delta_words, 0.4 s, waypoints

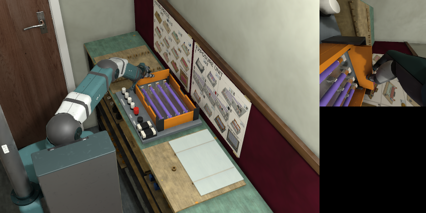R -41 1292 1643, 64 68 35, -38 -11 92, 0, tips 15 37 125, 16 55 125, 7 45 63. Base. Camera 2225, 0 68 73, 100 0 0

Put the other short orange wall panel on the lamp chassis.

R left 1 down 29 near 2 tipaway 0t500509497i502491497m500500501 B500500500
